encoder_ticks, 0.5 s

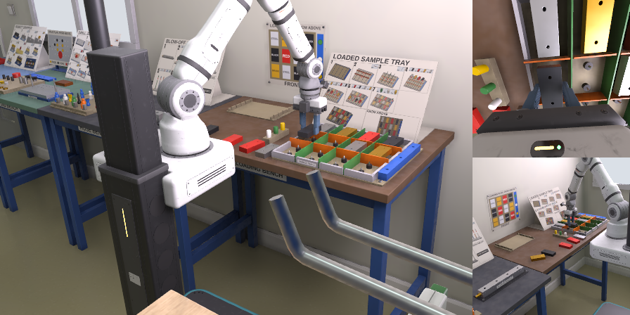R joints 20 36 114 0 30 -19, 515 -169 64, 0 0 -100, -3 -100 0, 42. Torso joints 555. Base. Camera -914 -978 673, 71 58 -40, 61 -79 -6
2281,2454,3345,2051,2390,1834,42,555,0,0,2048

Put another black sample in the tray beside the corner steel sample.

2282,2467,3342,2051,2380,1833,32,555,0,0,2048
